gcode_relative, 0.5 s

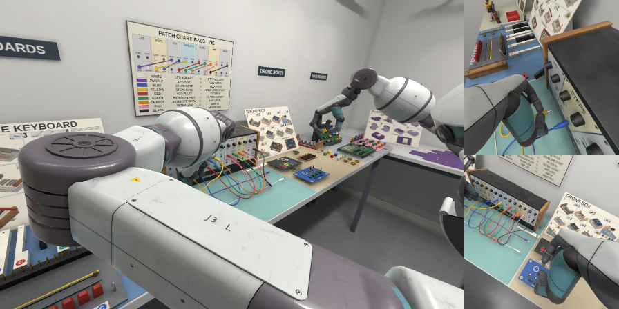R 623 -441 234, -22 16 -96, 97 10 -21, 8, tips 24 38 133, 26 78 135, 9 54 93. L 840 83 57, 33 -33 -88, 0 -94 35, 0, tips 24 -45 134, 28 -68 136, 9 -56 79. Base. Camera 226 441 450, 70 -62 -36, -64 -76 7

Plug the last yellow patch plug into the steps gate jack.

T1 G91 G1 X0.0 Y0.0 Z0.0 A0.0 B0.0 C0.0 S7.5
T2 G91 G1 X7.8 Y0.2 Z0.6 A0.0 B0.0 C0.0 S0.4
